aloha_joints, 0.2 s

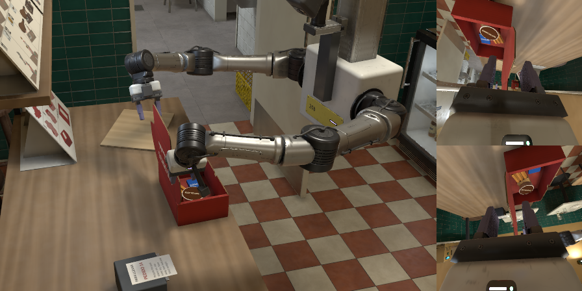R joints 88 32 -68 66 104 -90 -46, 654 -177 229, 1 50 -86, -99 12 6, 46. L joints 98 24 -90 46 122 -89 -73, 691 185 230, -6 -50 -86, 99 -12 0, 46. Torso joints 306. Base. Camera 1130 1274 1022, -38 -77 -51, -90 44 2
[1.715, 0.427, -1.575, 0.801, 2.136, -1.555, -1.280, 0.49, 1.534, 0.552, -1.189, 1.156, 1.822, -1.576, -0.797, 0.49, 0.306, 0.000, 0.000, 0.000]

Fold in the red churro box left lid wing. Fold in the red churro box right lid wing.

[1.668, 0.390, -1.573, 0.778, 2.122, -1.542, -1.273, 0.07, 1.481, 0.542, -1.196, 1.199, 1.782, -1.510, -0.776, 0.06, 0.306, 0.000, 0.000, 0.000]
